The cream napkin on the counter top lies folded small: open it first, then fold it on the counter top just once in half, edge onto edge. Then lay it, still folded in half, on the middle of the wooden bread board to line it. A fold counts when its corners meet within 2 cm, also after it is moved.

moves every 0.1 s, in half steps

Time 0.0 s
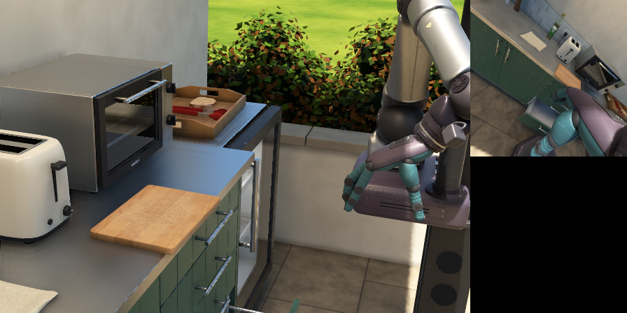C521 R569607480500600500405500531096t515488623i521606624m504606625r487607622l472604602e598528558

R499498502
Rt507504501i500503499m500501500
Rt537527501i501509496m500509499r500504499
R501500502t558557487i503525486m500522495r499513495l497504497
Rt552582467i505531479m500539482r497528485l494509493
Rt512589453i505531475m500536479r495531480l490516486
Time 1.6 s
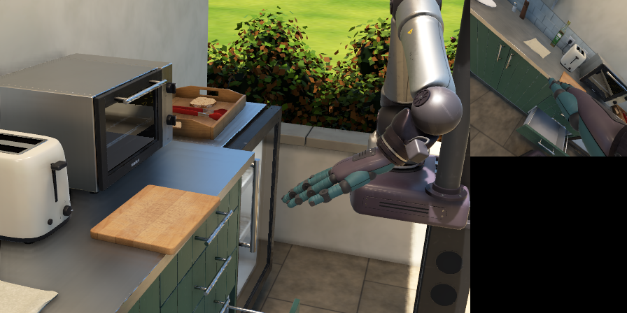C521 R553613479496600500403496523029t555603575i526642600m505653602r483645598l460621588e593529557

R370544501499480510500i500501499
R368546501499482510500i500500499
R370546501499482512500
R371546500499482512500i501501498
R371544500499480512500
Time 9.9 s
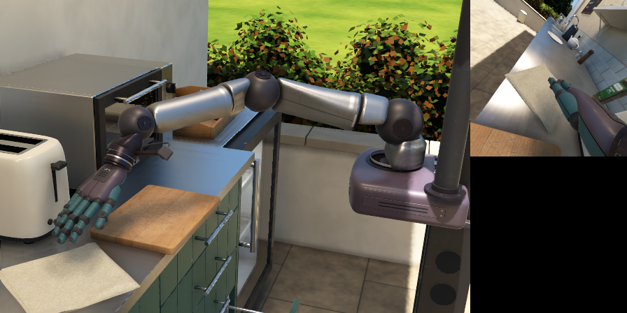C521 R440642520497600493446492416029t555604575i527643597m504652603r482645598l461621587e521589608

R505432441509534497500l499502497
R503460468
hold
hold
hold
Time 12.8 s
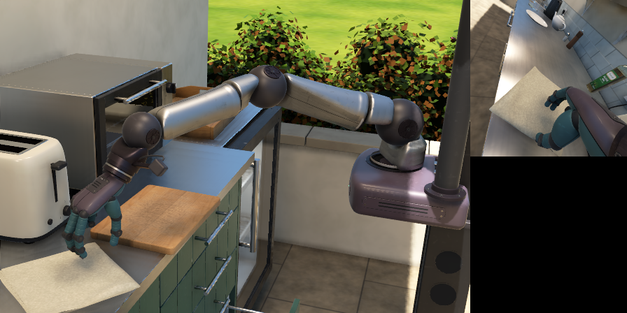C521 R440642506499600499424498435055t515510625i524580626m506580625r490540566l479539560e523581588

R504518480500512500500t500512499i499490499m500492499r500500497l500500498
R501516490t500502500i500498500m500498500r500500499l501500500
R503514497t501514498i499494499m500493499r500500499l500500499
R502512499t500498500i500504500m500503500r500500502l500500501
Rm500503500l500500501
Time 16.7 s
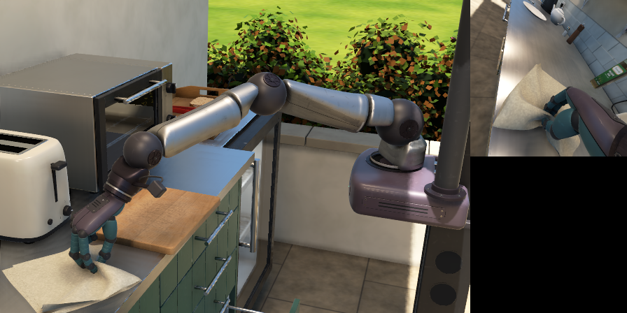C521 R440651503499600499421498439001t516540623i523556625m506556625r490543556l478542551e523585585

Ri499495499
R504498501
R504496501
R504486501t500507498m500496498
R503474503500498500500i499495498
R503458509500488500500
R504448516500476500500t500508498e498500522
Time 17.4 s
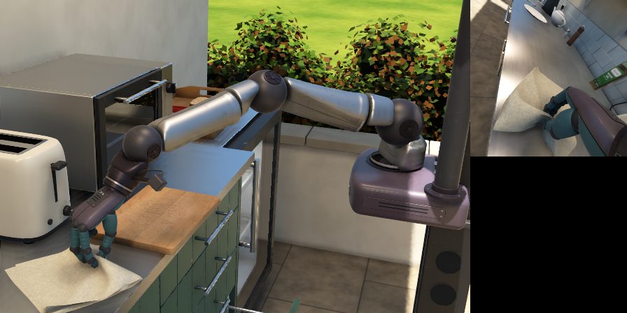C521 R440648503499600499421499438001t516539623i523555625m507555624r490543556l478542551e523583585

R505440524499466502500e492504533
R505440526499462502500
R506456521499472502500
R505474512i499494498m499496498
R505490504498494499500t500508497
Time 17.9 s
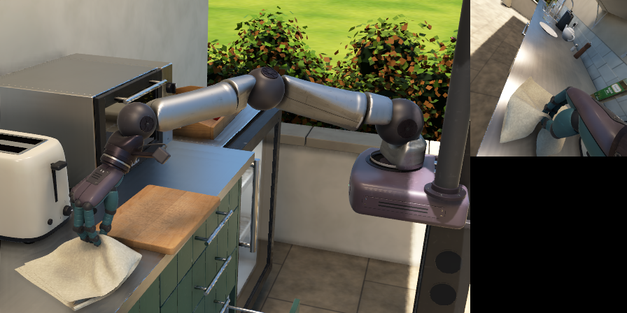C521 R441638507498600499436498423001t516540624i523555625m506555624r490543556l478542551e523583591

hold
Rm500496499
hold
R502496501
R503486503507496496500m500496498
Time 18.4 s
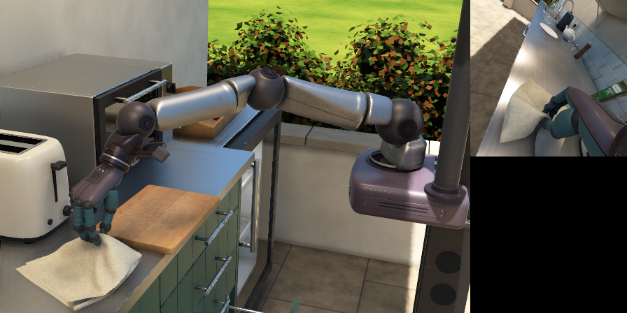C521 R441638507499600498436498423001t516539623i523555625m506555625r490543556l478542551e522584591

R505474504514492489500t500509497
R509462505521488485500
R511458505522486483500
R511466505516488488500
R511478505
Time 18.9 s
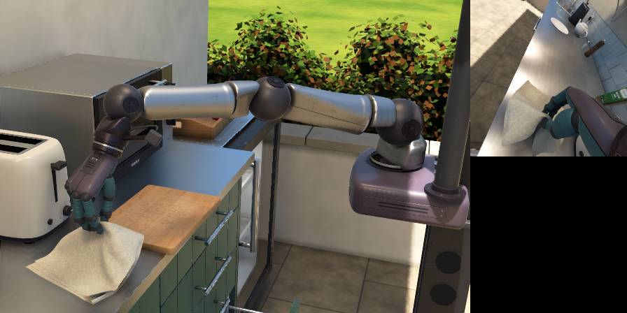C521 R442632508508599510443513419001t516539624i523555625m506555624r490543556l478542551e525585576

R509490505505496497500
hold
hold
hold
R503498503
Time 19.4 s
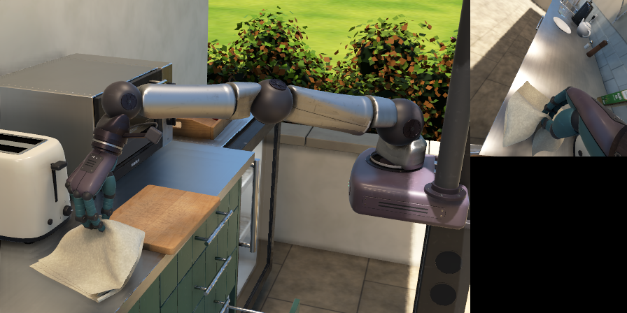C521 R442631508508599512444514418001t516539624i523555625m506555624r490543556l478542551e526586573

hold
hold
hold
hold
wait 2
R508482521502494499500
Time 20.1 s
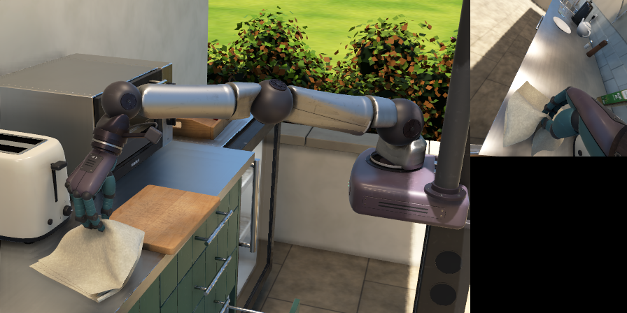C521 R442631509508599512444514418001t516539624i523555625m506555624r490543556l478542551e526586573

R513468541506486495500
R519464564507482496500
R523476578505480497500
R528488588502482499500
R532494603502480499500e488470634
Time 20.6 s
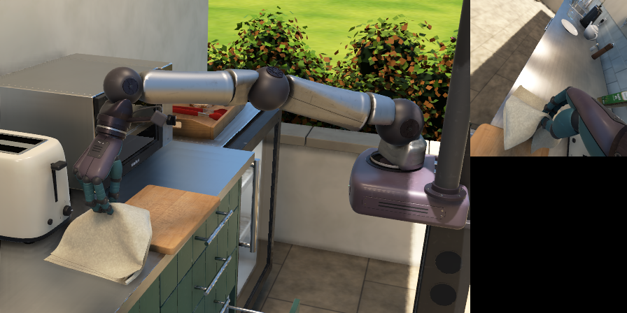C521 R445627520508598516453518413001t516539624i523555625m506555624r490543556l478542551e524580586

R536494617502478499500
R539494628502482499500
R542496635501488498500
R545496638
R546498641e537478636
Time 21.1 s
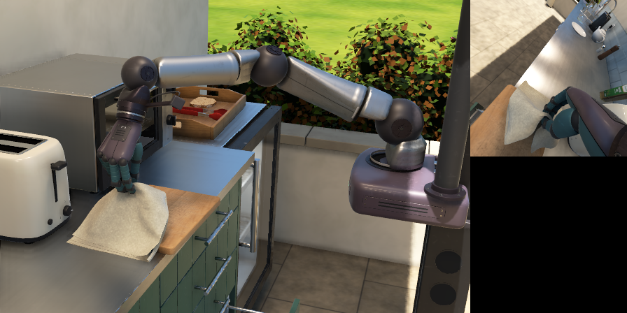C521 R452626545507598518463520409001t516539624i523555625m506555624r490543556l478542551e526574615

R546498641e543482629
R546500643e549488623
R546498643e556488614
R546498643e561490605
R546498641e564494600
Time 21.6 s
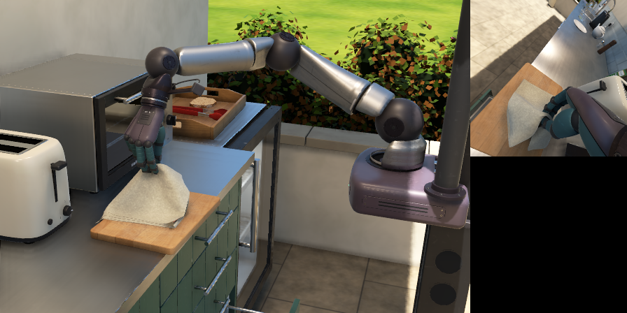C521 R461626574507598518463520409001t516539624i523555625m506555624r490543556l478542551e537570640

R544500640
R544500640
R543504638500498500500
R543510631498498499500e567512576
R541518623496498501500e563522571
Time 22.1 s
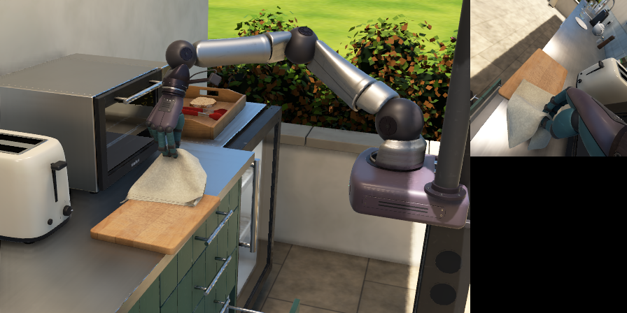C521 R469627601507598518464519409001t516539624i523555625m506555624r490543556l478542551e552569658

R538526613493500502500e561532568
R534534604493500504500e557534561
R530542588488500505500e556546558
R527550572484500506500
R522554559481500507500
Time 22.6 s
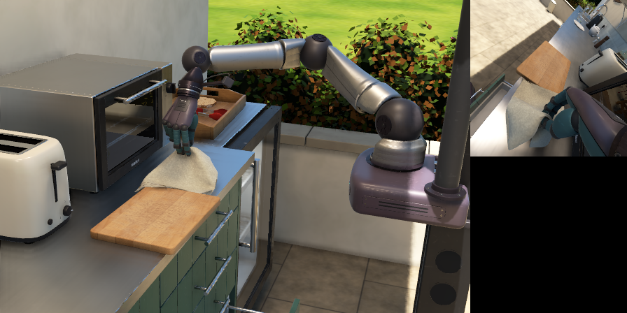C521 R476635622504599511464512408000t516539624i523555625m506555624r490543556l478542551e564577671

R519556547481500507500
R517554541484500506500
R515554534488500505500
R514552531491500503500
R512550529493500502500
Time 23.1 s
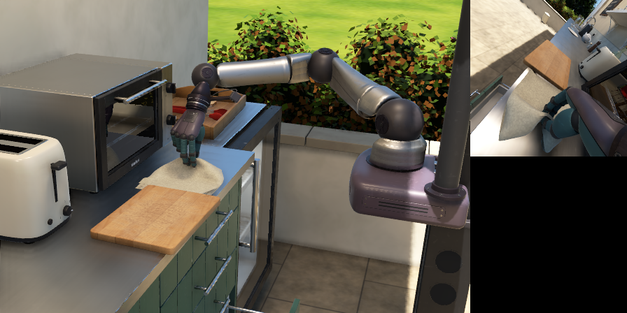C521 R479646630500600500463500407000t516539624i523555625m506555624r490543556l478542551e571588678

R510536522
R505518512498500501500
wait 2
R502500499
hold
Rt500506498i500497499m500498499r500500501l500500501
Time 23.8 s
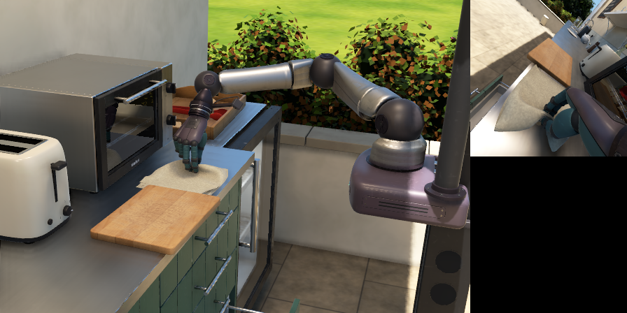C521 R480650632499600498464498407000t516539623i523555625m506555624r490543556l478542551e572591679

R503500503t499495500i501506500m500508500r500499502l500500503
R505500506t499483501i501517500m500517501r500498505l501498506
R504500507t499478501i499514500m500517501r500498509l501498507
R504498507t499481501i500516500m500515501
R504496507t500491500l501499503e503508503
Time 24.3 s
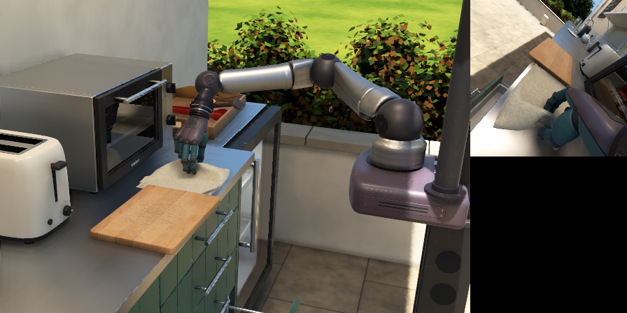C521 R480650634500600498463498407040t515519624i524573625m507574625r490541565l479540558e573591680

R504496507l500500501
R506498508l500500501
R506498508
R506498508
R504498507
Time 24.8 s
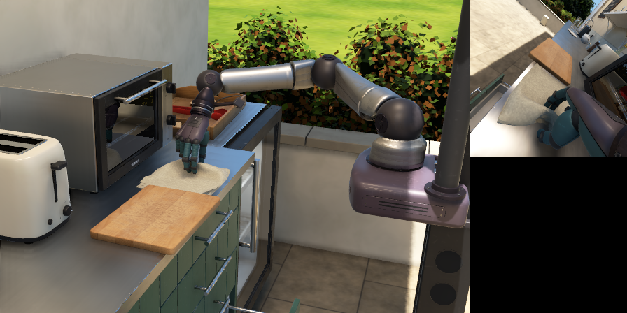C521 R481650635500600498464498407044t515517624i524576625m507576626r490541566l478539560e574592680

R504498507
R504498507
R504498507
R505498506
R503498503
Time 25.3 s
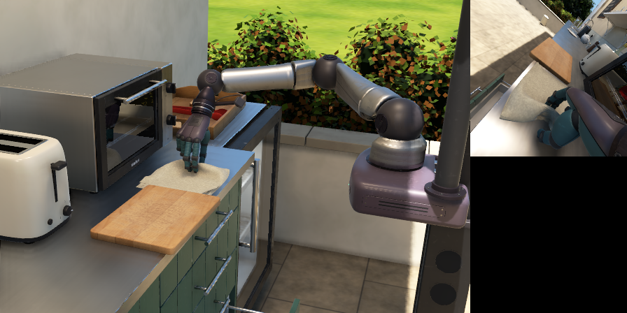C521 R482650637499600498464498407044t515517624i524576625m507577626r490541566l478539560e575592680

hold
hold
hold
hold
R501498498
R499498496
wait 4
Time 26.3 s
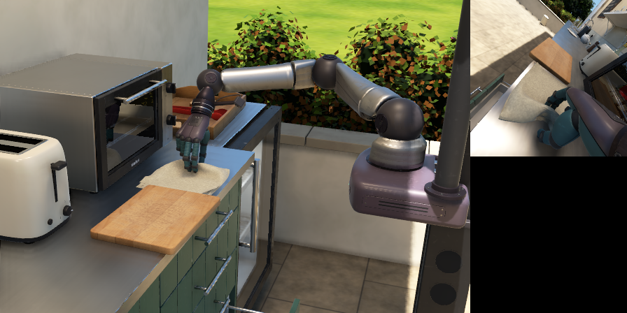C521 R481650637500600498464498407044t515517624i524576625m507577626r490541566l478539560e575592680

R502480499
R501462496500502500500
R503450497500510500500
R503452497500520500500
R505458497502532501500
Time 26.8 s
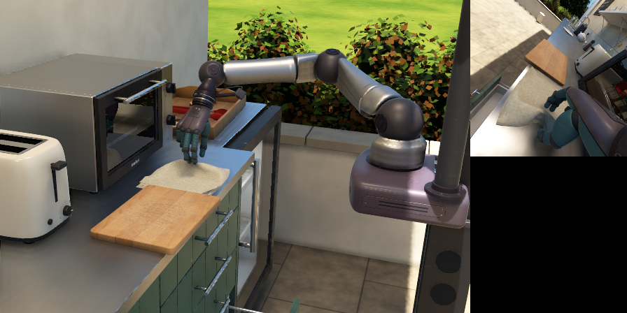C521 R481643636500600498458498409044t515517624i524576625m507577626r490541566l478539560e576588680

R507464498502540499500e535456502
R509466498502544499500
R509468498502544499500
R506476500502532501500
R504488499500518500500
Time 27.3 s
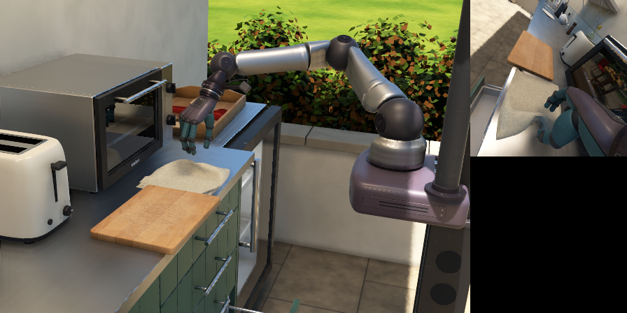C521 R483637636500600500435500424044t515517624i524576625m507577626r490541566l478539560e583577680

hold
hold
hold
R502500521494508507500
R501502546489516516500
R501506567483524522500
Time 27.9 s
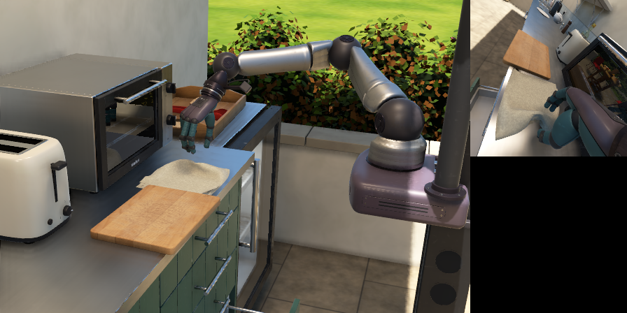C521 R482637639497600497431496428044t515517624i524576625m507577626r490541566l478539560e586578681

R501506573481528523500
R501508575481528523500e567560526
R501508573481528523500e566568524
R501508573480528525500e561572520
R501508569481526523500
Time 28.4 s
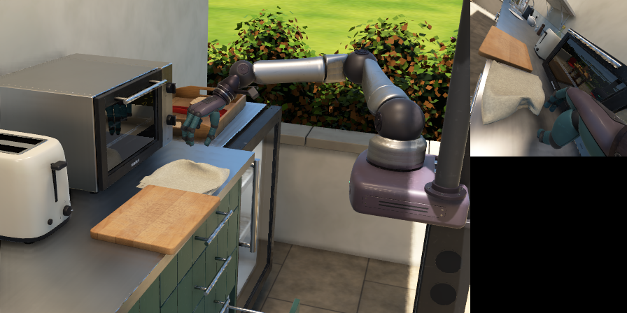C521 R482638654479597486421475444044t515517624i524576625m507577626r490541566l478539560e600590686

R502506551487518517500
hold
R502500509499504504500
hold
hold
